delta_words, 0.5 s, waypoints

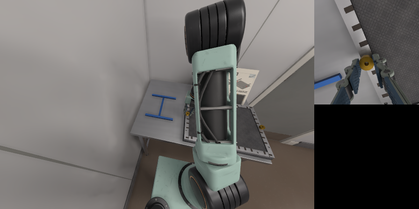R 223 629 418, 0 100 0, 94 0 -33, 27. Base. Head 12 52. Camera 715, 0 79 62, 100 0 0

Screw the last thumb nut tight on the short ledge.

R up 1 cw 2 open 12 B500500500
